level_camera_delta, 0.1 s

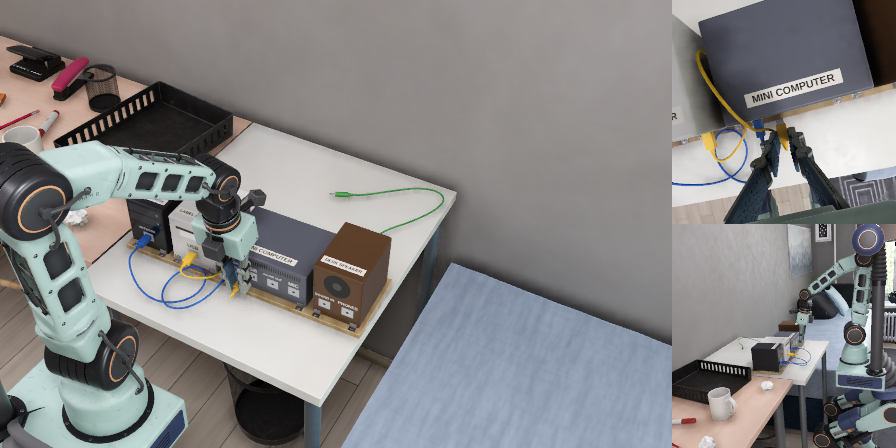R -148 998 958, 7 98 16, 90 1 -43, 15. Base. Camera 1815, 2 66 75, 100 -4 0

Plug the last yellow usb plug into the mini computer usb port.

R504500502500500500493 B500500500
